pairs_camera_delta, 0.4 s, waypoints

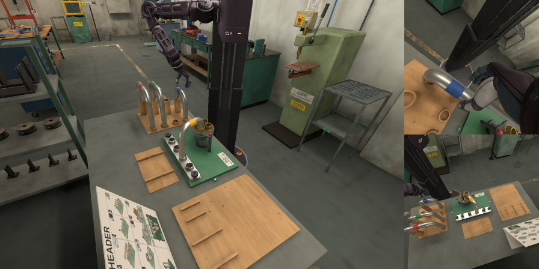R -135 -329 1260, -24 84 48, 86 -5 51, 51, tips 13 7 104, 17 71 105, 3 71 105, -11 72 102, -23 73 92. Base. Camera 741, 1 -80 -60

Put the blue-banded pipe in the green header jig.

position x=-1 y=-1 z=+4 rotation rx=+0.0 ry=-0.8 rz=-0.3 grip=-1 thumb thumb_x=+0 thumb_y=+0 thumb_z=+0 index index_x=+0 index_y=+1 index_z=+0 middle middle_x=+0 middle_y=+0 middle_z=+0 ring ring_x=+0 ring_y=+0 ring_z=+0 | base forward=+0 left=+0 turn_left=+0.0
